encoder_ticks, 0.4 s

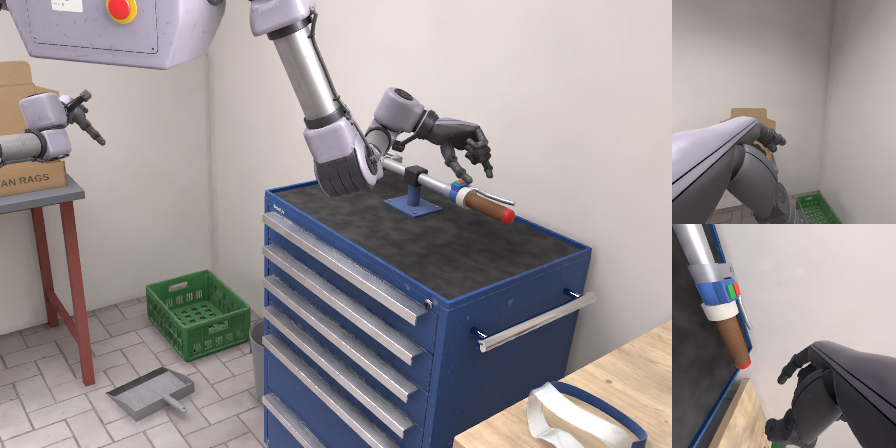R joints 1 23 90 -43 -89 31, 368 -581 189, -50 -61 -62, 69 -71 14, 29, tips 14 16 124, 23 76 125, 5 44 74, -11 40 66, -27 38 59. L joints -39 10 120 -58 -24 116, 361 318 196, 71 -20 -67, -55 -75 -36, 96, tips 15 12 123, 26 -105 124, 5 -106 125, -16 -106 122, -40 -102 103. Torso joints 726. Base. Camera -979 -575 638, 89 20 -40, 23 -97 5
2060,2308,3073,1559,1031,2397,29,14,16,124,23,76,125,5,44,74,-11,40,66,-27,38,59,1599,2167,3410,1382,1771,3363,96,15,12,123,26,-105,124,5,-106,125,-16,-106,122,-40,-102,103,726,0,0,2048

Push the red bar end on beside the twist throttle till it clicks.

2052,2306,3089,1557,1019,2392,29,14,16,124,23,77,126,5,44,74,-12,41,66,-27,38,59,1599,2167,3410,1382,1771,3364,96,15,12,123,26,-105,124,5,-106,125,-16,-106,122,-40,-102,103,726,0,0,2048
